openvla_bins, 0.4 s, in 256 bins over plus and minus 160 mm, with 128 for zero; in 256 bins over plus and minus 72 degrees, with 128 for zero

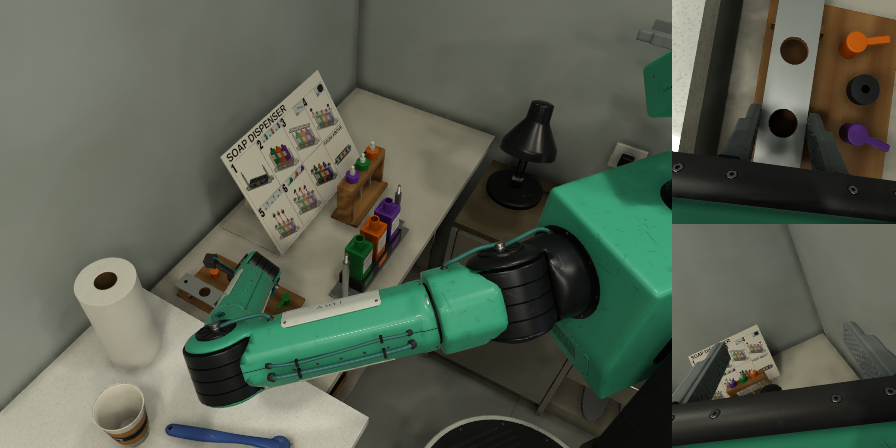R 656 -401 1200, -77 -43 48, 63 -40 67, 110. L -247 181 1328, -43 39 81, 52 -63 58, 43. Base. Camera 1136, 1 -68 -74

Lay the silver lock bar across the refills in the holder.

128 128 128 128 128 128 255 127 124 124 128 128 128 77 128 128 128
